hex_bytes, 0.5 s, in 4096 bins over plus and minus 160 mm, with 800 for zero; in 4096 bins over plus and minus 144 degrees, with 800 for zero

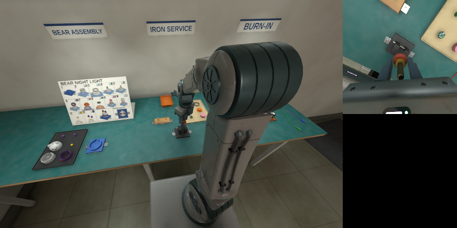R 71 508 444, 0 100 0, 69 0 72, 35. Camera 642, 0 72 70, 100 0 0

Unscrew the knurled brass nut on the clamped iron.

7F7809803800801726FF7
